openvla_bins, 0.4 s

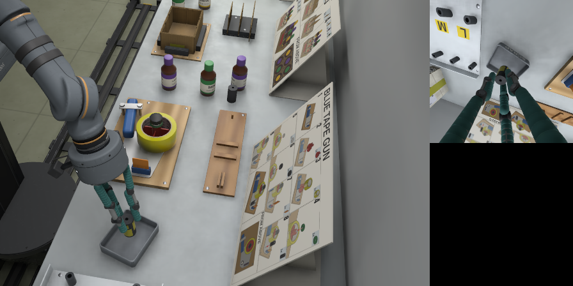R -188 160 927, 19 80 57, -72 -28 64, 28. Camera 899, 6 -67 -74

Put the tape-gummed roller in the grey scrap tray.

127 138 140 132 125 132 3
